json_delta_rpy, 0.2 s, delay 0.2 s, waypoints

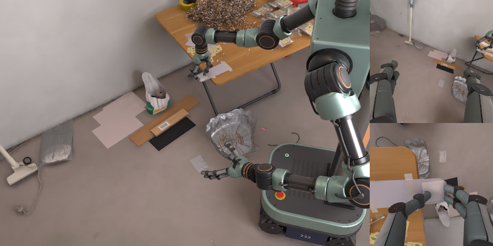R 610 -292 562, 1 1 -100, 70 72 1, 25, tips 0 -9 143, 12 32 146, -12 33 147. L 400 253 637, 84 -39 -38, -34 -92 18, 126, tips 0 75 145, 12 -74 147, -12 -74 147. Camera 146 1086 1853, 27 -61 -75, -95 -29 -10

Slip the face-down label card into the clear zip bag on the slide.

{"right": {"position": {"x": 0.1, "y": 0.2, "z": 2.0}, "rotation": {"roll": -0.2, "pitch": 0.5, "yaw": 0.0}, "grip": 0.23, "thumb": {"thumb_x": 0.0, "thumb_y": -2.4, "thumb_z": 1.8}, "index": {"index_x": 0.0, "index_y": 3.2, "index_z": 1.1}, "middle": {"middle_x": 0.0, "middle_y": 0.3, "middle_z": 0.3}}, "left": {"position": {"x": -0.5, "y": 0.2, "z": 0.0}}}
